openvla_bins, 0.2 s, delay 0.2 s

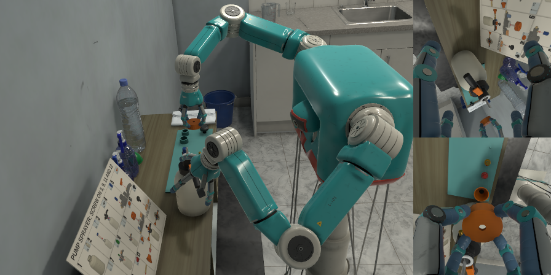R -47 -59 1435, 7 85 52, 80 26 -54, 46, tips 0 -29 123, 29 0 123, 0 31 123, -30 0 123. L -33 120 1118, -34 49 80, -79 31 -53, 126, tips 0 72 123, 72 0 124, 0 -73 124, -73 0 123. Base. Camera 981, -8 -84 -53

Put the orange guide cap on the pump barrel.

125 144 94 128 122 124 64 128 128 128 128 128 128 128 128 128 128 128 128 128 128 128 128 128 128 255 128 128 128 128 128 128 128 128 128 128 128 128 128 128 128
